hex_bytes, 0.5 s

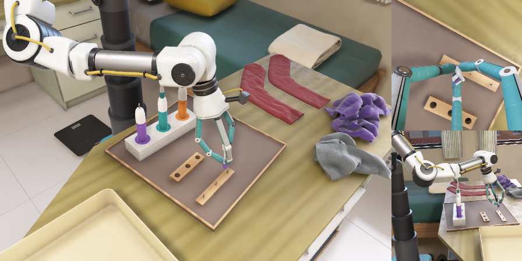R 101 607 568, 30 94 -16, -64 8 -76, 6, tips 0 -8 198, 9 5 199, -8 5 198. Camera 690, 3 67 74, 100 -4 0

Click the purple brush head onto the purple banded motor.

4B78F63588527275E2FFF8008008007F480E801800800800
